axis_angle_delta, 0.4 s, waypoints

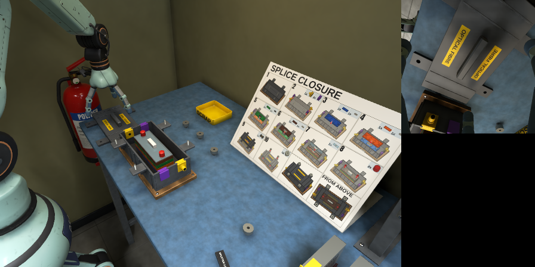R 330 274 94, 0 0 -100, 100 0 0, 142, tips 0 -83 146, 71 41 146, -71 41 147. Base. Camera 121 -600 581, 46 66 -60, 81 -59 -2

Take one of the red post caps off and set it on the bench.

position: 0.3 -2.0 1.7; gripper: 11.8; thumb: 0.0 1.6 0.0; index: -1.4 -0.8 0.0; middle: 1.3 -0.8 0.0
base: 0.0 0.0 0.0
